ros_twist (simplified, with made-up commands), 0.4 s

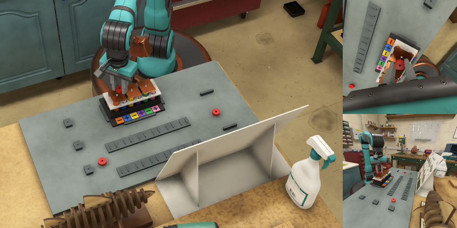R 612 -273 125, 0 1 -100, -64 -77 -1, 25. Base. Camera 1774 -478 1411, -61 20 -77, 26 96 5

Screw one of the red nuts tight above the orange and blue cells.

twist: {linear: {x: -0.002, y: -0.004, z: -0.001}, angular: {x: -0.01, y: 0.00, z: 0.00}}
gripper: {position: 0.000}
cmd_vel: {linear: {x: 0.000, y: 0.000}, angular: {z: 0.000}}
